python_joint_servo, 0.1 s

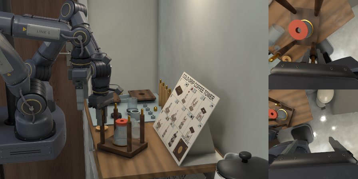R joints -2 -22 -10 119 -24 80 7, 241 -336 293, 0 0 -100, -20 -98 0, 110. L joints -44 48 8 101 -25 50 26, 326 -109 124, 0 0 -100, -70 -72 0, 22. Torso joints 506. Base. Camera 172 -1631 712, 18 94 -28, 98 -19 -1
right.servo_j([-0.026, -0.383, -0.177, 2.085, -0.417, 1.399, 0.128])
right.gripper.move(0.110)
left.servo_j([-0.765, 0.840, 0.146, 1.763, -0.443, 0.872, 0.447])
left.gripper.move(0.022)
torso.move(0.506)
base.move(0.000, 0.000, 0.000)

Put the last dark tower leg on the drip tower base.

left.servo_j([-0.765, 0.841, 0.146, 1.763, -0.444, 0.872, 0.448])
left.gripper.move(0.029)
